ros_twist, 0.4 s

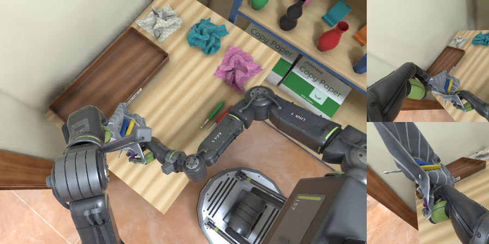R 561 115 120, 50 71 -50, 82 -58 1, 5, tips 16 38 123, 21 55 124, 3 60 126, -13 54 121, -27 56 109. L 587 99 376, 0 -5 -100, -90 43 -2, 0, tips 16 -44 122, 21 -57 125, 4 -54 124, -12 -52 122, -27 -54 109. Base. Camera 375 97 933, 14 -21 -97, -81 -59 1

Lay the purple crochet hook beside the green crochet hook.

right_twist: {linear: {x: -0.001, y: 0.001, z: -0.026}, angular: {x: 0.00, y: 0.00, z: 0.00}}
right_gripper: {position: 0.000}
right_thumb: {thumb_x: 0.000, thumb_y: 0.000, thumb_z: 0.000}
right_index: {index_x: 0.000, index_y: 0.000, index_z: 0.000}
right_middle: {middle_x: 0.000, middle_y: 0.000, middle_z: 0.000}
right_ring: {ring_x: 0.000, ring_y: 0.000, ring_z: 0.000}
right_little: {little_x: 0.000, little_y: 0.000, little_z: 0.000}
left_twist: {linear: {x: 0.000, y: 0.000, z: 0.000}, angular: {x: 0.00, y: 0.00, z: 0.00}}
left_gripper: {position: 0.000}
left_thumb: {thumb_x: 0.000, thumb_y: 0.000, thumb_z: 0.000}
left_index: {index_x: 0.000, index_y: 0.000, index_z: 0.000}
left_middle: {middle_x: 0.000, middle_y: 0.000, middle_z: 0.000}
left_ring: {ring_x: 0.000, ring_y: 0.000, ring_z: 0.000}
left_little: {little_x: 0.000, little_y: 0.000, little_z: 0.000}
cmd_vel: {linear: {x: 0.000, y: 0.000}, angular: {z: 0.000}}
